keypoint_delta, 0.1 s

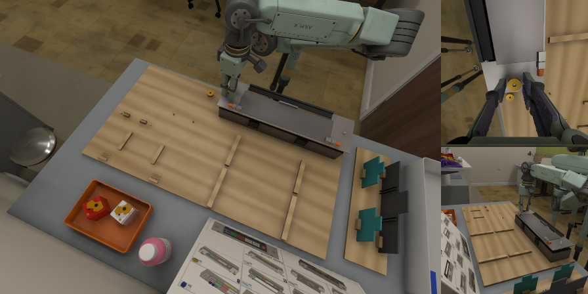R 54 513 446, 0 100 0, -48 0 -88, 32. Base. Camera 624, 3 90 42, 100 -4 0

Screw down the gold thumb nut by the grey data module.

R500500500500500500501500499 B500500500
